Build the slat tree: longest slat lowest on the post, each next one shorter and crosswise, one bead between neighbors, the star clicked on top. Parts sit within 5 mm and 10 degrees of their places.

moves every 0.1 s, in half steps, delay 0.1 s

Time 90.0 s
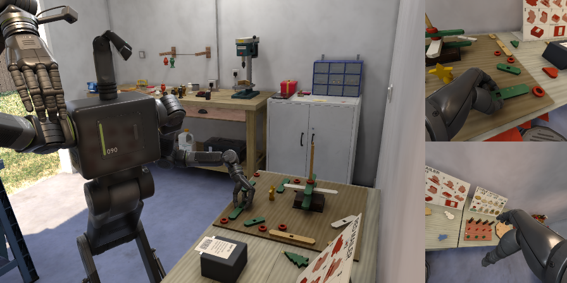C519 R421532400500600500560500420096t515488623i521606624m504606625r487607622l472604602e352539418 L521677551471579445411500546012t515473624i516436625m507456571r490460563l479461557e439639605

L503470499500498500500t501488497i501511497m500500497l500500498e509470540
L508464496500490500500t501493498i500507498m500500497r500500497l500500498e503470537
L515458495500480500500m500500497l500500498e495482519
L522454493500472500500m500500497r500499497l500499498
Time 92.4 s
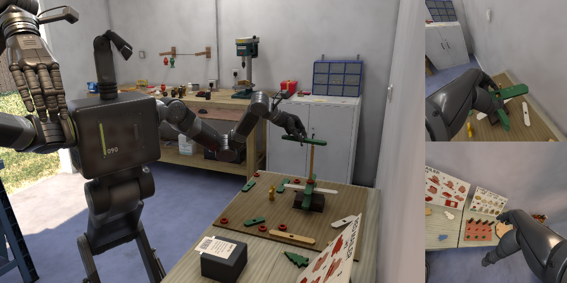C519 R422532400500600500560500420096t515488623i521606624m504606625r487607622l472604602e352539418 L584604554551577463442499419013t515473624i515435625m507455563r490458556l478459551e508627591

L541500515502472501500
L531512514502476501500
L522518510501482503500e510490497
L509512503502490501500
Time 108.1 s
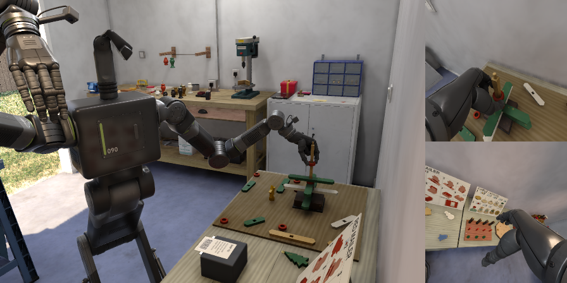C519 R422532400500600500560500420096t515488623i521606624m504606625r487607622l472604602e352539418 L594635559518587454407499463015t515476624i515435625m506455563r490457556l478458551e499635591

L499554497
L498532499
L498516499
hold
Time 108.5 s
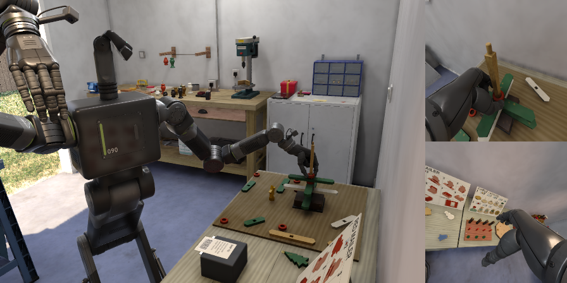C519 R422532400500600500560500420096t515488623i521606624m504606625r487607622l472604602e352539418 L594647559518587454407500462015t515476624i515435625m506455563r490457556l478458551e493639590

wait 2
Lt501493499i501506499
Lt499500500i500501500
L498496499t500501500i500499500
Lt500502500i500499500
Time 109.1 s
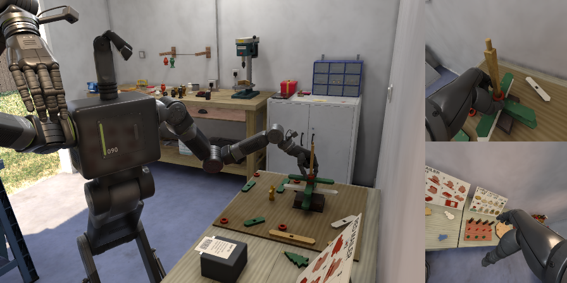C519 R422532400500600500560500420096t515488623i521606624m504606625r487607622l472604602e352539418 L594647559518587454407500462017t515477625i515434626m506455563r490457556l478458551e493639590

L498494499t500502500i500498500
L497490501t500503500i500498500
L495482509t500506500i500491500m500501504r500502504l501502502
L492474516t500504500i500492500m500502507r500501504l500501503
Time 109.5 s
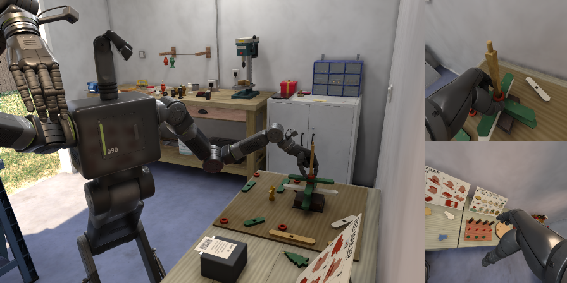C519 R422532400500600500560500420096t515488623i521606624m504606625r487607622l472604602e352539418 L594646559518587454407500462021t515479624i515432626m506455563r490457556l478458551e493639590

L487464523502500501500m500502508r500502507l501502506
L481458527504498501500m500500506l500500504
L472454524506494502500m500499505r500500504l500501502
L463454514508492503500r500500502l500500502
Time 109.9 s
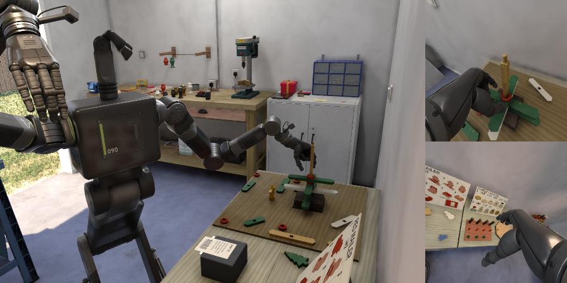C519 R422532400500600500560500420096t515488623i521606624m504606625r487607622l472604602e352539418 L591639564518588455408500461027t515482624i515424626m506457571r490459563l478460557e494637593

L458454499509488503500r500500502
L457458484509486503500
L459466468509482505500r500500502l501500501
L462476452509480505500r500501501
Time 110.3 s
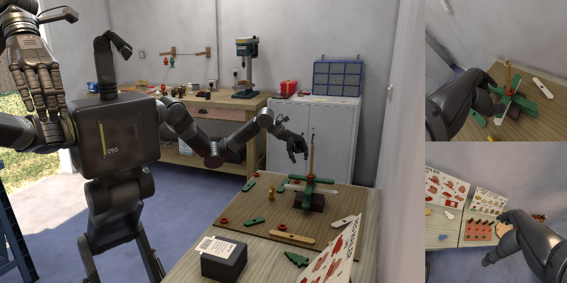C519 R422532401500600500560500420096t515488623i521606624m504606625r487607622l472604602e352539418 L583630564520591463412500453027t515483624i515424626m506456574r490459565l478460558e494636595

L468488437507478505500l500500501
L474502426505476504500l500501501
L478516415503476503500e527500461
L478528409501476503500
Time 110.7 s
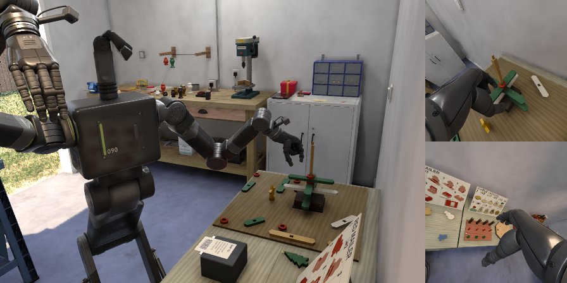C519 R422532400500600500560500420096t515488623i521606624m504606625r487607622l472604602e352539418 L577629551523593470421500439028t515483624i515424626m506456574r490460566l478461559e498636590

L479542407498478499500
L479554405497478497500
L479560407497478497500
L476564408495478496500
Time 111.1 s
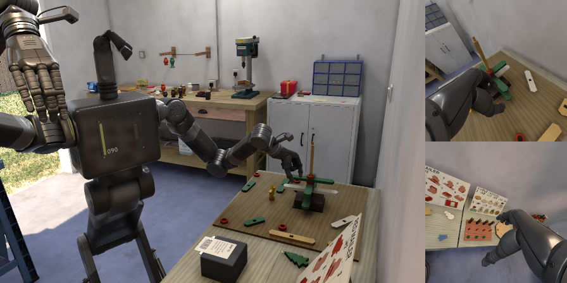C519 R422532400500600500560500420096t515488623i521606624m504606625r487607622l472604602e352539418 L573639532529592474432501426028t515483624i515424626m506456574r490460566l478461560e501639578

L473570411495478496500e476528432
L471572417496478494500e473524435
L471572421496478494500e468522437
L471570428494482493500e464520440
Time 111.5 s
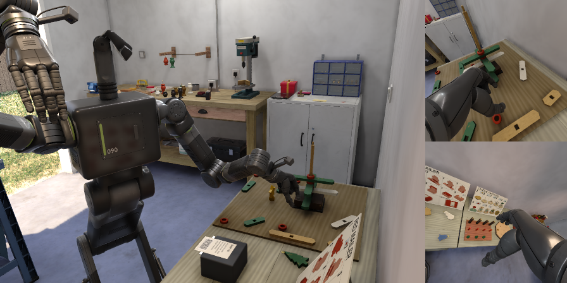C519 R422532400500600500560500420096t515488623i521606624m504606625r487607622l472604602e352539418 L567656512537590477447500415027t515483624i515424626m506456574r490460566l478461560e495646560

L473564439495486492500e467518452
L474558448496488492500e470514459
L481548459496490494500
L486538469497494497500
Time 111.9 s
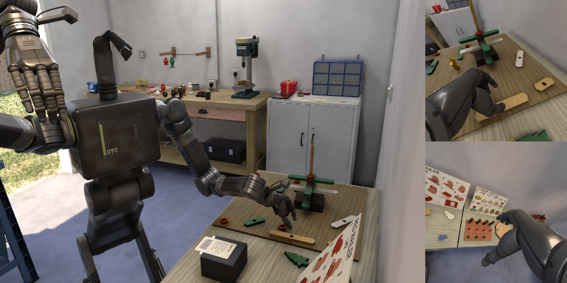C519 R422532400500600500560500420096t515488623i521606624m504606625r487607622l472604602e352539418 L562667501543588478455501411028t515483624i515424626m506456574r490460566l478461560e489648553

L491522484499498497500
hold
hold
hold
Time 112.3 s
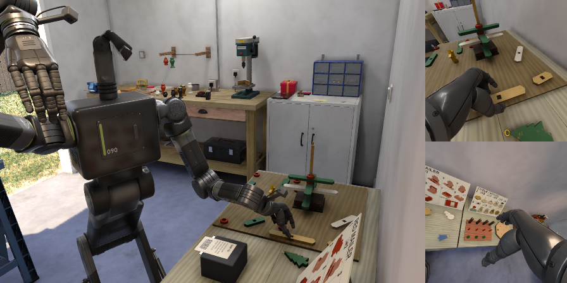C519 R422532400500600500560500420096t515488623i521606624m504606625r487607622l472604602e352539418 L561671498545587478456500410028t515483624i515424626m506456574r490460566l478461560e487649550

hold
hold
L502500505
hold
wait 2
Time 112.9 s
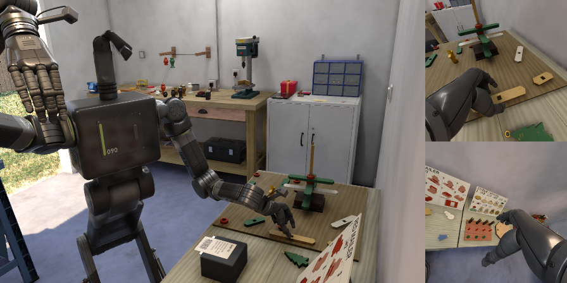C519 R422532400500600500560500420096t515488623i521606624m504606625r487607622l472604602e352539418 L561671499545587478456500410027t515483624i515424626m506456574r490460566l478461560e487649550

L500510500t500495500i500506500
L500522500
L499526502t500495500i500506500
L499522502t500495500i500507500
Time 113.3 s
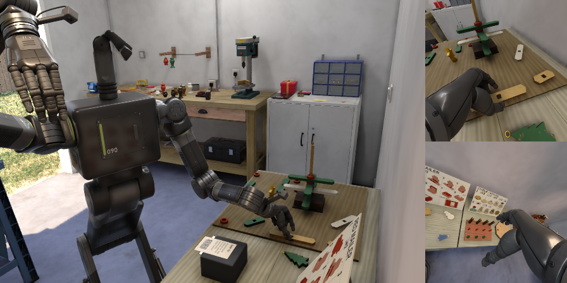C519 R422532400500600500560500420096t515488623i521606624m504606625r487607622l472604602e352539418 L561674499545587478456500410021t515479625i515429626m506456574r490460566l478461560e486649550

L499514502t500496500i500506500
L499508502t500496500i500507500
Lt500495500i501507500
Lt500497499i500505499
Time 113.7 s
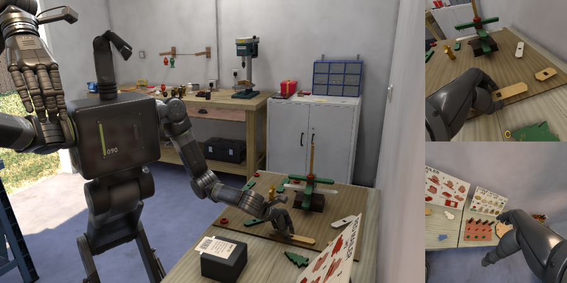C519 R422532400500600500560500420096t515488623i521606624m504606625r487607622l472604602e352539418 L561677499545587478456500410015t515475625i515435626m507456574r490460566l478461560e485650550

Lt501490498i502510497m500500498r500499498l501499498
Lt501484495i502516494m500500497r500500497
L500494500t502482495i503517494l501499497
L500488500t501481495i502518494m500500497r500500497
L500476500m500500497r500500497l500500498
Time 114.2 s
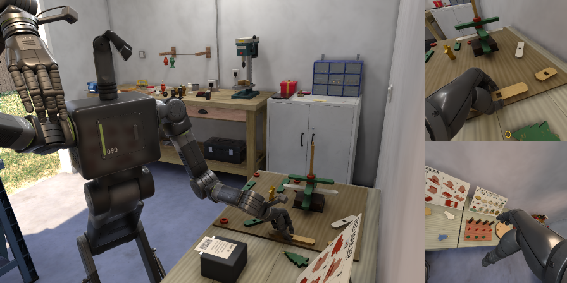C519 R422532400500600500560500420096t515488623i521606624m504606625r487607622l472604602e352539418 L561677499545587478456500410013t515474624i515437625m507456571r490460564l479460557e485650550

L501468503i503517494m500500497l500500498
L505454510500506500500m500500497r500500497l500500498
L508444520500516500500e520494533
L512432532500524500500m500500497r500499497l500499498e528490553
